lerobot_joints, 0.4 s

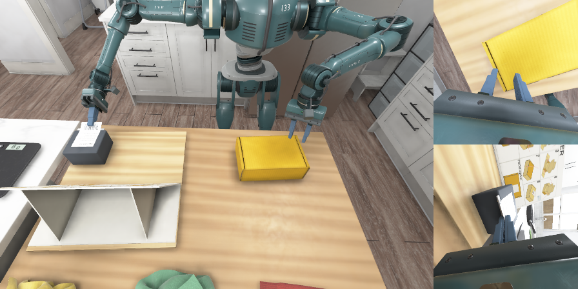R joints 45 96 -92 72 -130 -37 136, 413 -676 98, 94 2 -34, 34 0 94, 1. L joints 100 25 -106 92 87 -74 34, 522 82 135, 21 0 -98, -55 -83 -12, 35. Torso joints 439. Base. Camera 987 -218 660, -64 3 -77, 2 100 2
{"right_j1.pos": 44.7, "right_j2.pos": 96.5, "right_j3.pos": -92.1, "right_j4.pos": 72.2, "right_j5.pos": -129.9, "right_j6.pos": -37.0, "right_j7.pos": 135.7, "right_grip.pos": 1, "left_j1.pos": 99.6, "left_j2.pos": 24.5, "left_j3.pos": -105.7, "left_j4.pos": 91.9, "left_j5.pos": 86.9, "left_j6.pos": -73.6, "left_j7.pos": 34.2, "left_grip.pos": 32, "t1.pos": 438.7, "forward.pos": 0.0, "left.pos": 0.0, "turn_left.pos": 0.0}

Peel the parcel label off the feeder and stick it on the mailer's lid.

{"right_j1.pos": 44.6, "right_j2.pos": 96.5, "right_j3.pos": -92.2, "right_j4.pos": 72.2, "right_j5.pos": -130.3, "right_j6.pos": -36.7, "right_j7.pos": 136.0, "right_grip.pos": 0, "left_j1.pos": 97.9, "left_j2.pos": 24.4, "left_j3.pos": -103.4, "left_j4.pos": 79.3, "left_j5.pos": 93.8, "left_j6.pos": -73.8, "left_j7.pos": 53.4, "left_grip.pos": 32, "t1.pos": 436.8, "forward.pos": 0.1, "left.pos": -0.1, "turn_left.pos": 0.0}
